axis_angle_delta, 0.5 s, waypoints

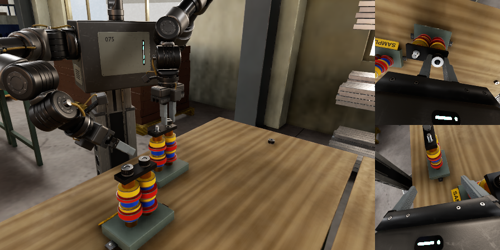R 518 -195 187, -22 71 -67, 96 29 0, 110. L 455 10 201, 0 0 -100, -27 96 0, 27. Base. Camera 1176 -405 518, -76 52 -37, 56 83 2

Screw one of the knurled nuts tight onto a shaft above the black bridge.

right position: 0.0 0.1 0.0; rotation: -0.85 0.35 0.39 0.1
left position: 0.1 0.1 0.0; rotation: 0.00 0.00 -1.00 15.2; gripper: 4.2
base: 0.0 0.0 0.0
